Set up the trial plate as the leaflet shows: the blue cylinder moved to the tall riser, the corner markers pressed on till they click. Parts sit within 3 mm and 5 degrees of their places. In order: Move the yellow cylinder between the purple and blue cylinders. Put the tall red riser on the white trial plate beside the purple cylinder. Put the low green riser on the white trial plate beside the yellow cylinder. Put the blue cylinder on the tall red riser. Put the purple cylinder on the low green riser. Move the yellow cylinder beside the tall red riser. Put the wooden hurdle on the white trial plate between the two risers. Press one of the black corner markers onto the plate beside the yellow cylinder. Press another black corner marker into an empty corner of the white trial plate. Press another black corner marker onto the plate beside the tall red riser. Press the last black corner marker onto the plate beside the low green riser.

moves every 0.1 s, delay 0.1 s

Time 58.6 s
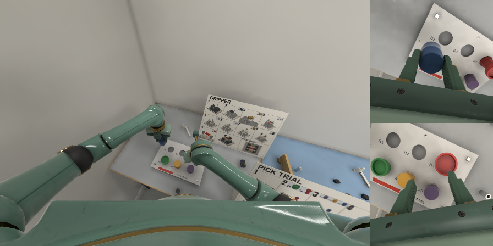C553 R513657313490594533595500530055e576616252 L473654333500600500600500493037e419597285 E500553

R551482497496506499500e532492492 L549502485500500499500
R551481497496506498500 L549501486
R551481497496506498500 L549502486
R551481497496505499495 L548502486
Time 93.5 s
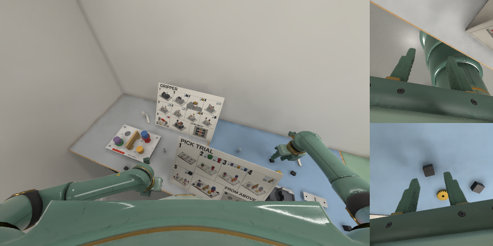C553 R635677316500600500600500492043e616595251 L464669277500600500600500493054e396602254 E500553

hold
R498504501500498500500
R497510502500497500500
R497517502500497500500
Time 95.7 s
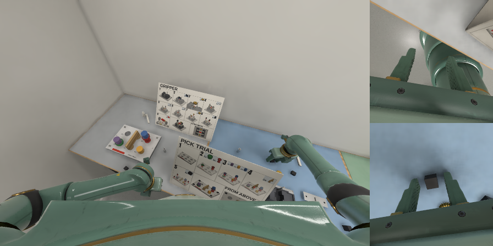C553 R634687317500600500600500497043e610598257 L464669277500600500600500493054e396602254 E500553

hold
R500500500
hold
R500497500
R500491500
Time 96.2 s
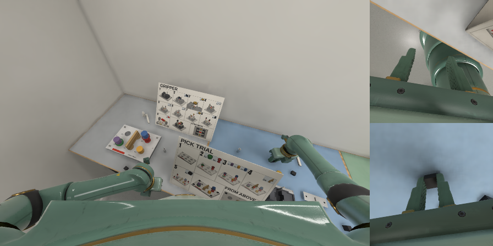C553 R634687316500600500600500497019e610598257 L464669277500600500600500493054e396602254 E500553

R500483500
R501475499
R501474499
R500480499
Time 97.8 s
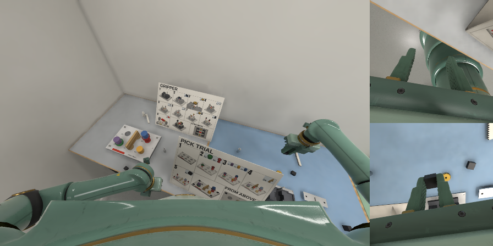C553 R634654317500600500595500468019e623588246 L464669277500600500600500493054e396602254 E500553

R500483500499514501500
R500494500499509500500
R500499500500504500500
hold
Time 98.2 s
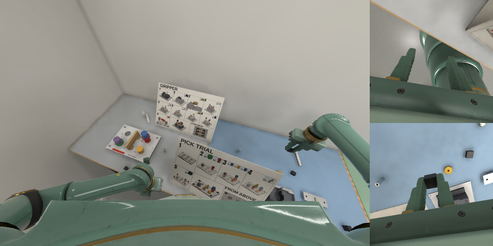C553 R634649317500600500588500452019e626584245 L464669277500600500600500493054e396602254 E500553

hold
hold
R500500500 B500502501
B501508503
B503517505
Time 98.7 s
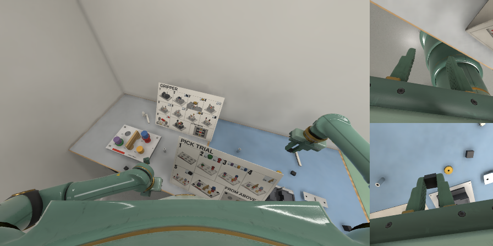C553 R634649317500600500587500452019e626584245 L464669277500600500600500493054e396602254 E500553

B504527508
B505535511
B506543513
B506549515
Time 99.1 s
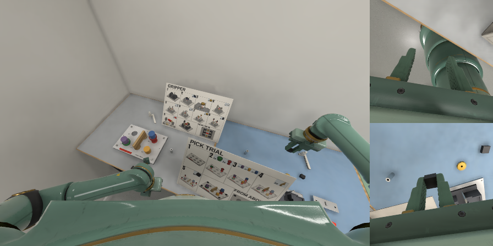C553 R634649317500600500587500452019e626584245 L464669277500600500600500493054e396602254 E500553

B507554517
B508558519
B508560519
B508561519
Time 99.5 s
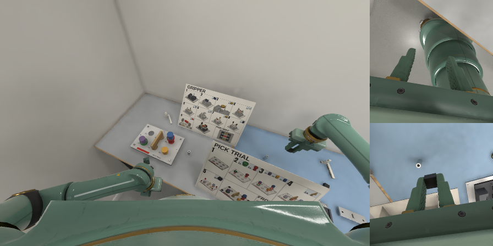C553 R634649317500600500587500452019e626584245 L464669277500600500600500493054e396602254 E500553

B508560519
B507558518
B507554517
B507549515
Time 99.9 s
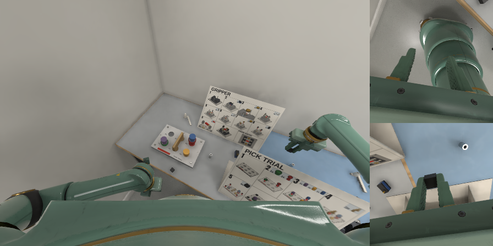C553 R634649316500600500587500452019e626584245 L464669277500600500600500493054e397602253 E500553

B506542513
B505534511
B503526508
B502517505
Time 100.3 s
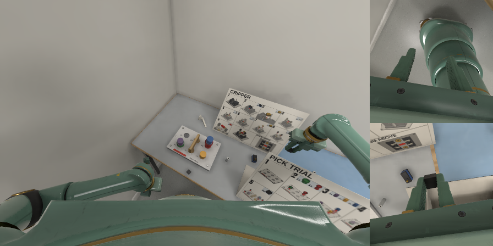C553 R634648316500600500587500451019e627584245 L464669277500600500600500493054e397602253 E500553

hold
hold
hold
hold
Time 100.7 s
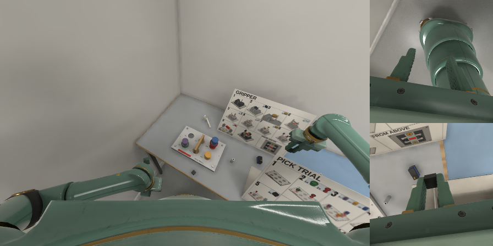C553 R634649316500600500587500452019e626584245 L464669277500600500600500493054e396602254 E500553

hold
R492498501
R485496503
R472494506
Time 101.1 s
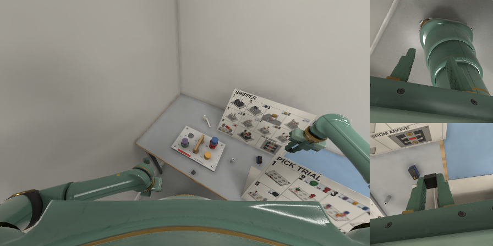C553 R633648317500600500587500451019e626584245 L464669277500600500600500493054e397602254 E500553

R460491508
R453489508
R451489507e492508511
R450492504500500500500e490510512
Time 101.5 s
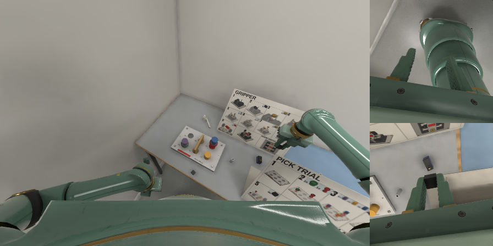C553 R617645320500600500587500451019e625585248 L464669277500600500600500493054e396602254 E500553

R450494501e489510513
R450495500e488510513
R449498498e485511513
R451507495e482515511
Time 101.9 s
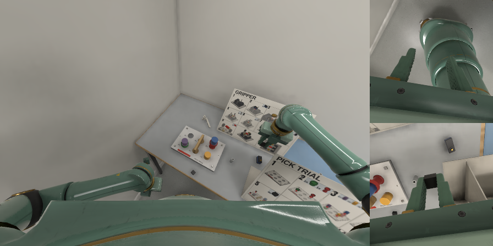C553 R595642321501600500587499451019e620590253 L464669277500600500600500493054e396602254 E500553

R454516494e478519507
R457523493500500500500e476521504
R459527491e474521501
R460529489500501500500e474521498
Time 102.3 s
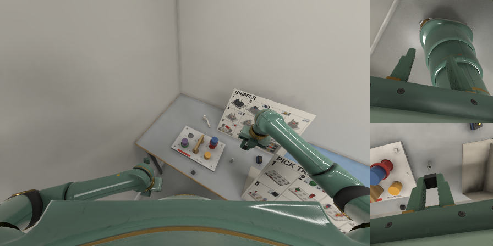C553 R575648319501600500587499451019e611598257 L464669277500600500600500493054e396602254 E500553

R460529488e474520497
R461529486e474519495
R462528485
R464528485500500500500
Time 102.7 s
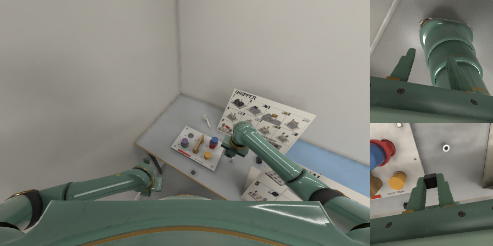C553 R557661313501600500587499451019e599606256 L464669277500600500600500493054e396602254 E500553

R467528486
R477522490
R488516494
R496508497
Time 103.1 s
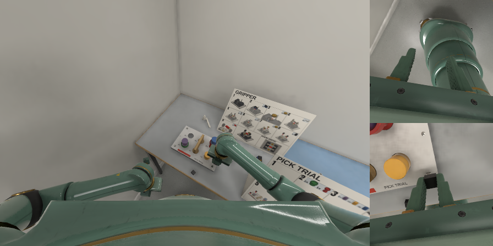C553 R544673308502600500587498451019e590611254 L464669277500600500600500493054e396602254 E500553

hold
hold
hold
R499506500
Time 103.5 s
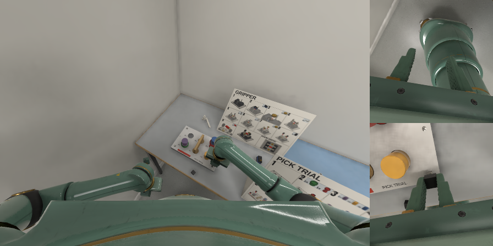C553 R543675307501600500587499451019e589612253 L464669277500600500600500493054e396602254 E500553

R498512499
R498513499
R498513500
R499511500
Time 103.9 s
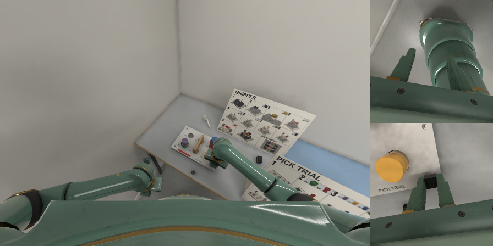C553 R542680307501600500587499451019e587612253 L464669277500600500600500493054e396602254 E500553

R500508500
R500507499
R500507500
R501506500
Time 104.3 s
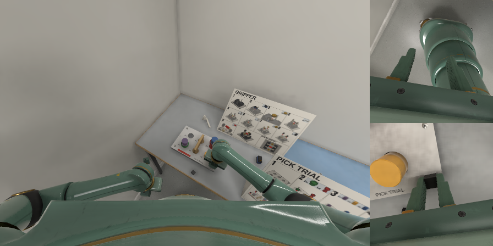C553 R542683307501600500587499451020e586613253 L464669277500600500600500493054e396602254 E500553

hold
hold
R501502500
R501499500
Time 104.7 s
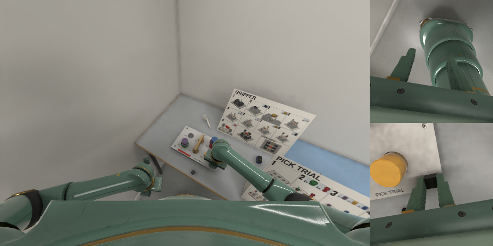C553 R542683307501600500587499451019e586613254 L464669277500600500600500493054e396602254 E500553

hold
hold
hold
R501498500500500500516
